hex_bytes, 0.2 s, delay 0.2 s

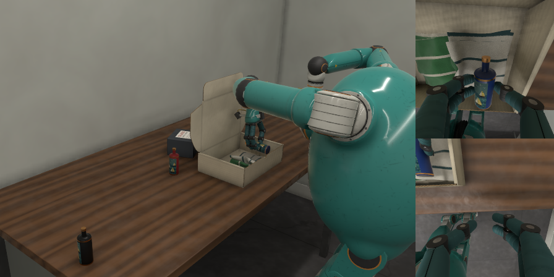R 416 550 1523, 0 100 0, 60 0 80, 26, tips 0 -22 145, 12 21 146, -12 21 146. L 214 625 1498, 17 98 -14, 60 1 80, 30, tips 0 23 145, 12 -24 146, -12 -24 146. Base. Camera 704, 1 38 93, 100 -3 0

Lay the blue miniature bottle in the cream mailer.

800800800800800800C9580080080080080080080080080081E7FF86E800800800DCB8008CE84180074C83380074C833800800800
